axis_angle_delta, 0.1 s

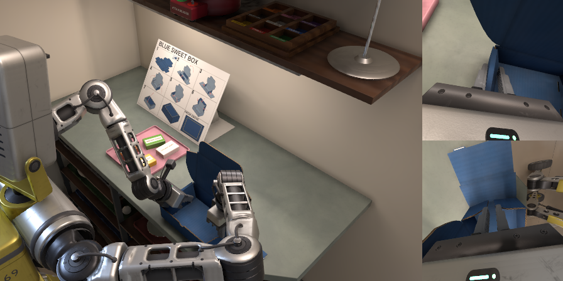R 445 -214 64, 0 7 -100, -100 -2 0, 16. L 474 -11 31, 71 1 -71, 2 -100 1, 22. Base. Camera -80 -704 983, 54 56 -63, 72 -69 0

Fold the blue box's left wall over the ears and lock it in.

right position: 0.0 0.0 -0.1; rotation: 0.64 0.71 0.28 0.1; gripper: 1.6
left position: 0.1 0.1 -0.1; rotation: 0.80 0.03 0.60 0.8; gripper: 1.3
base: 0.0 0.0 0.0
